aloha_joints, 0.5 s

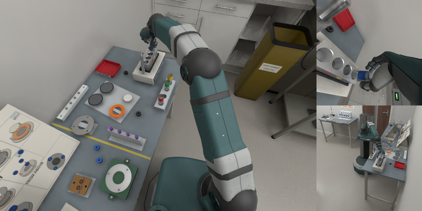R joints -33 50 58 26 -45, 722 411 945, 47 -20 -86, 39 92 0, 39, tips 15 19 124, 24 73 126, 6 73 125. Torso joints 525. Base. Camera 7 190 1462, 51 13 -85, 25 -97 0
[-0.572, 0.864, 1.006, 0.455, -0.784, 0.41, 0.015, 0.019, 0.124, 0.024, 0.073, 0.126, 0.006, 0.073, 0.125, 0.525, 0.000, 0.000, 0.000]

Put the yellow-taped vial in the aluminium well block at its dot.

[-0.559, 0.696, 1.215, 0.412, -0.787, 0.46, 0.015, 0.017, 0.124, 0.024, 0.076, 0.126, 0.006, 0.076, 0.125, 0.525, 0.000, 0.000, 0.000]
